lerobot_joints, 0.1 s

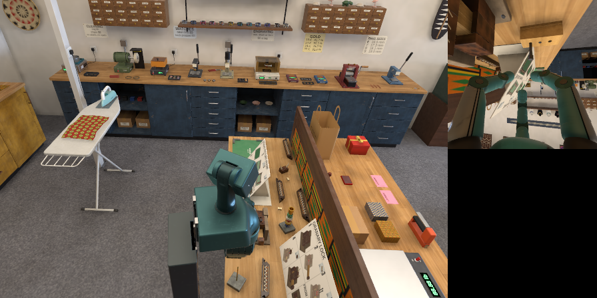R joints -80 23 80 -40 -83 -34, 272 557 147, 30 75 -58, -70 59 40, 35, tips 0 -26 153, 22 13 153, -23 13 153. Torso joints 796. Base. Camera -84 -586 1411, 14 80 -59, 99 -15 3
{"j1.pos": -80.2, "j2.pos": 23.5, "j3.pos": 80.4, "j4.pos": -40.0, "j5.pos": -82.5, "j6.pos": -33.5, "grip.pos": 24, "thumb_x.pos": 0.0, "thumb_y.pos": -25.7, "thumb_z.pos": 152.6, "index_x.pos": 22.3, "index_y.pos": 12.9, "index_z.pos": 152.7, "middle_x.pos": -22.5, "middle_y.pos": 13.0, "middle_z.pos": 152.5, "t1.pos": 795.8, "forward.pos": 0.0, "left.pos": 0.0, "turn_left.pos": 0.0}

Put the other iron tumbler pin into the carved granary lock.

{"j1.pos": -81.6, "j2.pos": 27.1, "j3.pos": 71.2, "j4.pos": -40.1, "j5.pos": -79.2, "j6.pos": -30.1, "grip.pos": 24, "thumb_x.pos": 0.0, "thumb_y.pos": -26.1, "thumb_z.pos": 152.4, "index_x.pos": 22.5, "index_y.pos": 12.8, "index_z.pos": 152.6, "middle_x.pos": -22.0, "middle_y.pos": 13.0, "middle_z.pos": 152.5, "t1.pos": 795.8, "forward.pos": 0.0, "left.pos": 0.0, "turn_left.pos": 0.0}
